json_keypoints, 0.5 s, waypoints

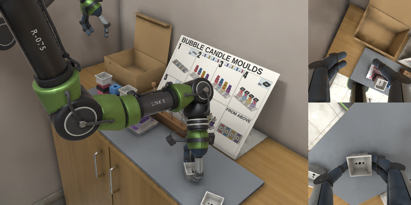R 441 -398 32, 0 0 -100, 68 73 0, 40, tips 0 -29 145, 12 29 147, -12 29 147. L 640 233 241, 26 5 -97, 22 -98 0, 62, tips 0 40 145, 12 -39 147, -12 -39 146. Base. Camera -136 -716 678, 65 54 -54, 65 -76 3
{"right": {"points": [441.4, -398.1, 151.7, 420.7, -420.0, 31.7, 461.6, -375.8, 31.7], "thumb": [0.0, -28.7, 145.3], "index": [11.5, 28.6, 146.5], "middle": [-11.5, 28.6, 146.5]}, "left": {"points": [609.3, 226.7, 356.8, 648.8, 193.4, 241.0, 631.0, 272.9, 240.8], "thumb": [0.0, 40.0, 145.3], "index": [11.5, -38.7, 146.5], "middle": [-11.5, -38.6, 146.5]}, "base": [0.0, 0.0, 0.000]}

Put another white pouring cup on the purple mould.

{"right": {"points": [442.5, -391.9, 169.6, 429.1, -407.3, 49.6, 455.1, -376.1, 49.6], "thumb": [0.0, -8.3, 138.8], "index": [11.5, 11.3, 142.2], "middle": [-11.5, 12.5, 142.4]}, "left": {"points": [609.5, 226.6, 356.7, 649.1, 192.9, 241.1, 631.2, 273.0, 240.7], "thumb": [0.0, 40.2, 145.3], "index": [11.5, -39.1, 146.6], "middle": [-11.5, -39.0, 146.5]}}
